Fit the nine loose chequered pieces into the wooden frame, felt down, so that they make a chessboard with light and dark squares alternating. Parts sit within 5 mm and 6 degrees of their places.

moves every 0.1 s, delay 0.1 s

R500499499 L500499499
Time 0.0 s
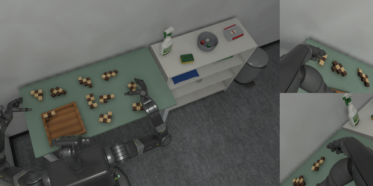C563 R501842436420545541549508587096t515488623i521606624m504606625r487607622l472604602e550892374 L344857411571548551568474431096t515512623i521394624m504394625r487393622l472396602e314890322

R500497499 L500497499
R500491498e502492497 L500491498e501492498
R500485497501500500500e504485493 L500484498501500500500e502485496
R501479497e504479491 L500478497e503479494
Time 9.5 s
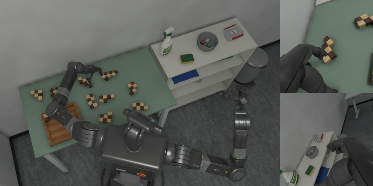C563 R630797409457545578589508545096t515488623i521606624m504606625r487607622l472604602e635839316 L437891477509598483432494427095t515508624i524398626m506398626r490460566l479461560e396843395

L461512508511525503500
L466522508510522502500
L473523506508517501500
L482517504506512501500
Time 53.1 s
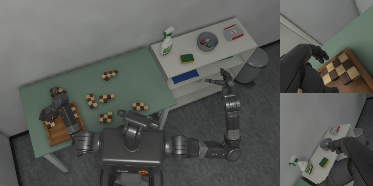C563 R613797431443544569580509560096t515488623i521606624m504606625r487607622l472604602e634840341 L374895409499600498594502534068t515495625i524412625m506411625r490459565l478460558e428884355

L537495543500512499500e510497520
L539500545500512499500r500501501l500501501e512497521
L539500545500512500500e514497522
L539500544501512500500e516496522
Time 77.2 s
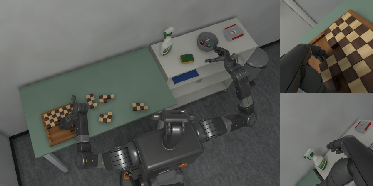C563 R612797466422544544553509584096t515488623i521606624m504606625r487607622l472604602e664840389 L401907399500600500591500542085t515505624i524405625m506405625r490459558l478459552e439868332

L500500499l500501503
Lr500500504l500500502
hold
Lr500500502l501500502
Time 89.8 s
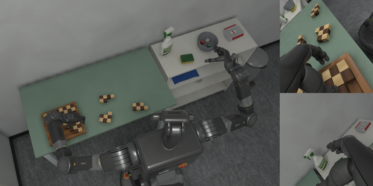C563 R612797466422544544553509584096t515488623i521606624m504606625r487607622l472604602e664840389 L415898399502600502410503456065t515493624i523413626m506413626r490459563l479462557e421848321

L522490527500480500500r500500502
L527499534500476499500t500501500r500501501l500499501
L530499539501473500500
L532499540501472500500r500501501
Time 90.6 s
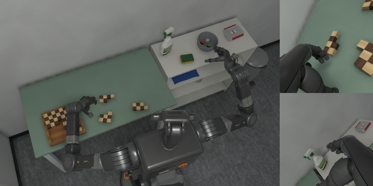C563 R612797466422544544553509584096t515488623i521606624m504606625r487607622l472604602e664840389 L437894425501600502456502410069t515495624i524412626m506411625r491460566l479461560e427856328

L531500540501472500500
L528506537501474500500
L524513532500477500500
L518516523500483500500
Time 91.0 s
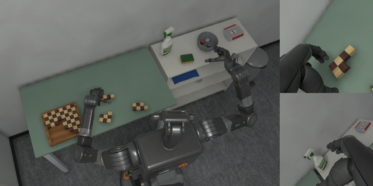C563 R612797466422544544553509584096t515488623i521606624m504606625r487607622l472604602e664839389 L451894442501600503495503400069t515495624i524412626m506411625r491460566l479461560e438865341

L512515515500489500500
L506513507500494500500
L501509502
L499505500
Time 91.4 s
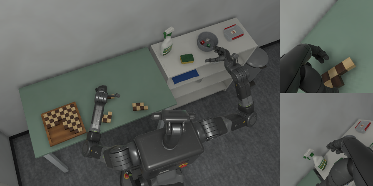C563 R612797466422544544553509584096t515488623i521606624m504606625r487607622l472604602e664839389 L457901449501600502513502401069t515495624i524412626m506411625r491460566l479461560e447869348

hold
hold
L500504499500500501500t500497500i500502500m500503500
L500509499t500495500i500504500m500505500
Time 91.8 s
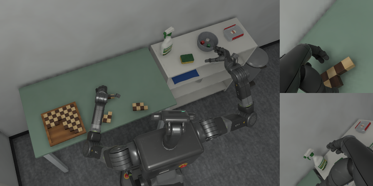C563 R612797466422544544553509584096t515488623i521606624m504606625r487607622l472604602e664840389 L457902449500600503513502401069t515495624i524412626m506411625r491460566l479461560e448869348

L499513499i500504500m500505500
L499513499t500496500i500504500m500505500
L499511499t500496500i500504500m500505500
L499508500t500496500i500504500m500505500
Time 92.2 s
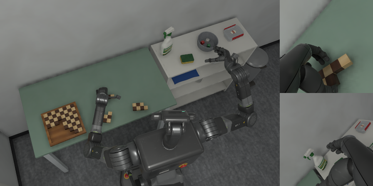C563 R612797466422544544553509584096t515488623i521606624m504606625r487607622l472604602e664840389 L457907449500600502514502401058t515490624i524416626m506417626r491460566l479461560e449871347

L499504500t500496500i500505500m500505500
L499503500t500496500i500505500m500505500
Lt500496500i500505500m500505500
Lt500501500i500505500m500501500
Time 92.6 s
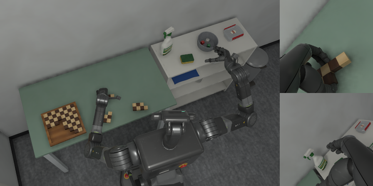C563 R612797466422544544553509584096t515488623i521606624m504606625r487607622l472604602e664840389 L457909449500600502513502401049t515487625i524423626m506423626r491460566l479461560e449871347

Lt500499500i500501500m500501500
Lt500492499i500503499m500504498r500500499l500500499
Lt501484498i500505499m500507498r500500497l501500497
Lt501481497i499508498m500509497
Li499508499m500508498r500500497
Lt501482497i499509499m500510498r500500497l501500497
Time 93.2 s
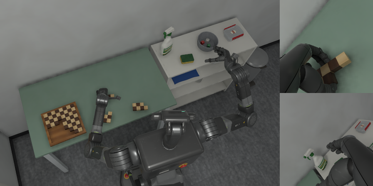C563 R612797466422544544553509584096t515488623i521606624m504606625r487607622l472604602e664840389 L457910449500600502514502401046t515486624i524424625m506424625r491460563l479461557e449871346

hold
Lr499500497
L499499499r499500497l500500498
hold
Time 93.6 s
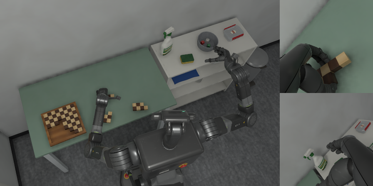C563 R612797466422544544553509584096t515488623i521606624m504606625r487607622l472604602e664840389 L457909449500600502513502401046t515485624i524424625m506424625r490460560l479461554e449871346

hold
Lr500499498l500499498
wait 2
L499493499
L498487498r500498499l500499499
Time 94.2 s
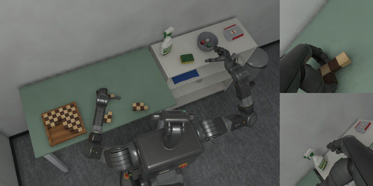C563 R612797466422544544553509584096t515488623i521606624m504606625r487607622l472604602e664840389 L457909449500600502513502401046t515485624i524424625m506424625r490460557l479460552e449871346

L492482494501496501500
L486478488500491500500
L477470479500484500500
L469465472500479500500
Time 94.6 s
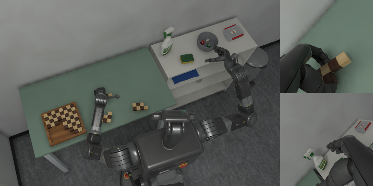C563 R612797466422544544553509584096t515488623i521606624m504606625r487607622l472604602e664840389 L453901446499600503522503403046t515485624i524424625m506424625r490458556l478459551e447870345

L462476465500474500500
L457491461500471500500
L455499459500470500500
L454500459500469500500
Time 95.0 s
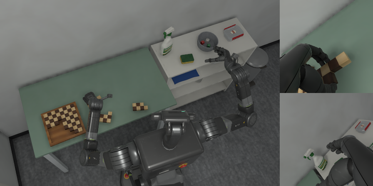C563 R612797466422544544553509584096t515488623i521606624m504606625r487607622l472604602e664840389 L436893431498600503557504418046t515485624i524424625m506424625r490458556l478459551e444871336

L455500460500469500500
L454500460499469500500
L454500460499469500500
L454500460500469500500
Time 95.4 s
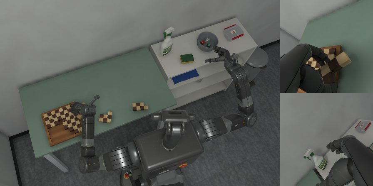C563 R612797466422544544553509584096t515488623i521606624m504606625r487607622l472604602e664840389 L417893415497600502587503451046t515485624i524424625m506424625r490458556l478459551e444872327

L454500459500469500500
L454500459499469500500
L455501460499469500500e494496497
L455502461500470500500e493495498
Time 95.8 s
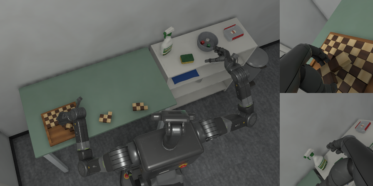C563 R612797466422544544553509584096t515488623i521606624m504606625r487607622l472604602e664840389 L398893398497600501600503494046t515485624i524424625m506424625r490458556l478459551e443872324

L458506463500472500500e495496500
L465512469499476500500e497497502
L473515476499482500500
L482513484500488500500
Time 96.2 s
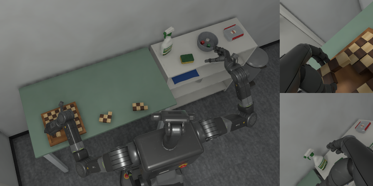C563 R612797466422544544553509584096t515488623i521606624m504606625r487607622l472604602e664840389 L381896384498600500595502532046t515485624i524424625m506424625r490458556l478459551e441870324

L490510492500493501500
L497506498
L500503500
L500501500
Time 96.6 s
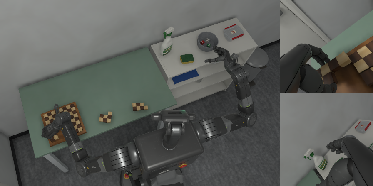C563 R612797466422544544553509584096t515488623i521606624m504606625r487607622l472604602e664840389 L377900381497600500592503540046t515485624i524424625m506424625r490458556l478459551e441870324

hold
hold
hold
L500501500499499499500
L500502500498499499500
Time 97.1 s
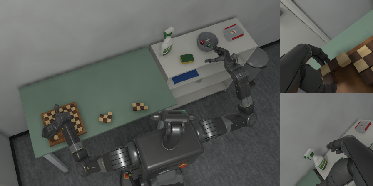C563 R612797466422544544553509584096t515488623i521606624m504606625r487607622l472604602e664840389 L377901381497600499592503540046t515485624i524424625m506424625r490458556l478459551e441870324

L500503500
L500504500
L500505500
L500505500
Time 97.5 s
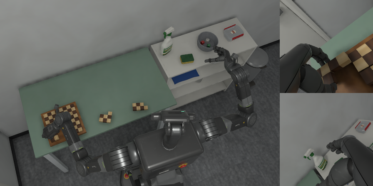C563 R612797466422544544553509584096t515488623i521606624m504606625r487607622l472604602e664840389 L378902381498600498591503540046t515485624i524424625m506424625r490458556l478459551e441870325

L500505500
L500504500
L500504500
L500504500
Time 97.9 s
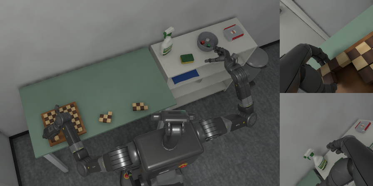C563 R612797466422544544553509584096t515488623i521606624m504606625r487607622l472604602e664840389 L378905380498600498591503540046t515485624i524424625m506424625r490458556l478459551e442871325

L500505500
L500504500
L499504500
L498503499
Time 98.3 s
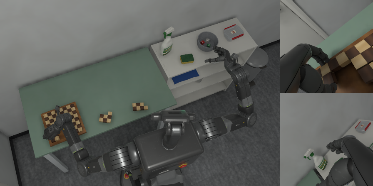C563 R612797466422544544553509584096t515488623i521606624m504606625r487607622l472604602e664840389 L378906380498600498591503540046t515485624i524424625m506424625r490458556l478459551e443871325

L499503499
L499503500
L500500500
L500499500
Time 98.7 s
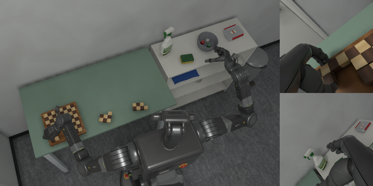C563 R612797466422544544553509584096t515488623i521606624m504606625r487607622l472604602e664840389 L377907380497600498591503540046t515486624i524425625m506425625r490458556l478459551e443871325

hold
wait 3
Lt501485498i500507499m499507498r500499500l500499500
Lt501494500i500503500m500503500
L499498500t500501500i500499500m500499500r500501500l500501500
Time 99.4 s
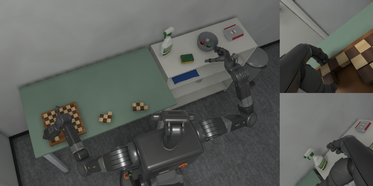C563 R612797466422544544553509584096t515488623i521606624m504606625r487607622l472604602e664840389 L377907380498600498591503540046t515486624i524425625m506425625r490457556l478458551e443871325

Lt500501500i500499500r500501500l500501500
L500498500t500501500i500498500m500498500
Lt500502500i500498500m500498500
Lt500505500i500494500m500494500r500500501l501500501
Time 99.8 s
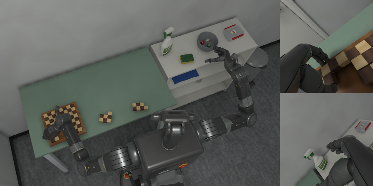C563 R612797466422544544553509584096t515488623i521606624m504606625r487607622l472604602e664840389 L377906380498600498591503540050t515488624i524423626m506423626r490458556l478459551e443871325

Lt500503500r500500503
Lt500501500r500501503l501501505
Lt500499500r500501507l500501504
Ll500501506
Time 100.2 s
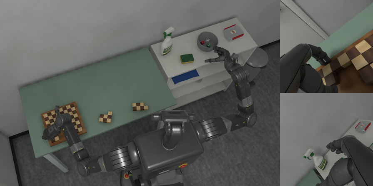C563 R612797466422544544553509584096t515488623i521606624m504606625r487607622l472604602e664840389 L377906380498600498591503540059t515491624i524417626m506417626r490459559l479460553e443871325

L500501501t500499500
Lr500500502l500500503
Lr500500502
hold
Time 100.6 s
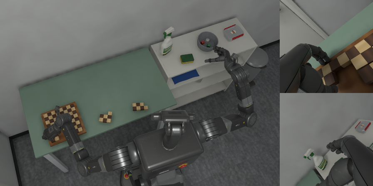C563 R612797466422544544553509584096t515488623i521606624m504606625r487607622l472604602e664840389 L377907380498600498591503540058t515490624i524417626m506417626r491460565l478461559e443871325

Ll501500501
L500495500t500505500i500494500m500494500
L500488500
L504481502500502500500
L511478505500505499500
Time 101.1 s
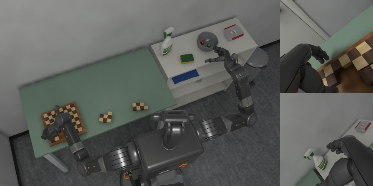C563 R612797466422544544553509584096t515488623i521606624m504606625r487607622l472604602e664840389 L378904380498600498592503540067t515494624i524412626m506412626r491459566l479461560e442871325

L522476510500509499500
L533475515500513500500
L544480519500518500500
L551490522500521500500e509506491
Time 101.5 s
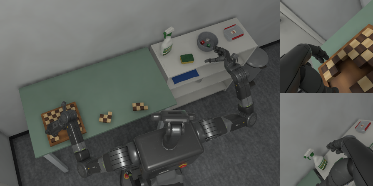C563 R612797466422544544553509584096t515488623i521606624m504606625r487607622l472604602e664840389 L391893386497600499598503522069t515495624i524411626m506411626r491459566l479461560e444872323

L555498524500522499500e510507492
L556500524500523499500e511507495
L556500524500523499500e511507498
L556500525500523499500e510506501
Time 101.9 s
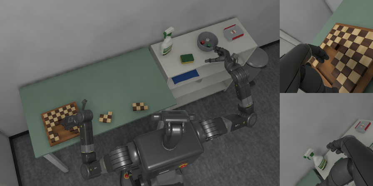C563 R612797466422544544553509584096t515488623i521606624m504606625r487607622l472604602e664840389 L412892394497600499600503493069t515495624i524411626m506411626r491459566l479461560e447874320

L555501525500523499500e509506504
L555500525500523499500e509506507
L556500525500523499500e509505510
L555499524501523499500
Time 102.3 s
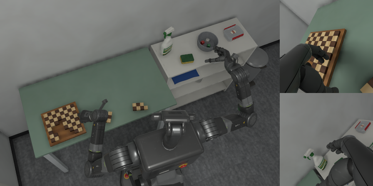C563 R612797466422544544553509584096t515488623i521606624m504606625r487607622l472604602e664840389 L436892404497600500592503460069t515495624i524411626m506411626r491459566l479461560e451876322

L555500524501523499500
L554500524500523499500
L554500525500523499500
L555500525500523499500e510503522
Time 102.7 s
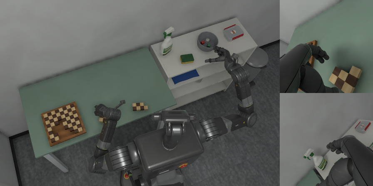C563 R612797466422544544553509584096t515488623i521606624m504606625r487607622l472604602e664840389 L461891414498600501573503432069t515495624i524411626m506411626r491459566l479461560e456879328

L555500524500523499500e510502523
L555499524500523499500e513501524
L554499524500522498500e515500525
L554499524500522498500e515499526
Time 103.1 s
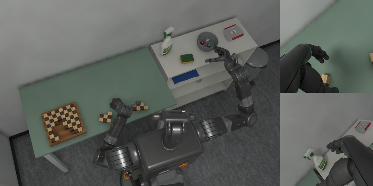C563 R612797466422544544553509584096t515488623i521606624m504606625r487607622l472604602e664839389 L485891423499600501547502412069t515495624i524411626m506411626r491459566l479461560e461879338

L552506523500522499500e515500523
L546516520501520500500e512500517
L537522516501516499500e501496513
L527519512500511499500e497495511
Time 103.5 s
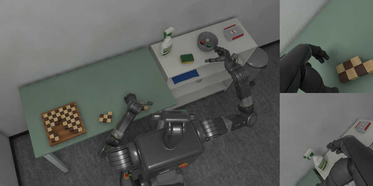C563 R612797466422544544553509584096t515488623i521606624m504606625r487607622l472604602e664839389 L507895432499600502518502402069t515495624i524411626m506411626r491459566l479461560e467879348

L515515507500507499500e499497506
L505511503e500500499
L500508500
L498503499
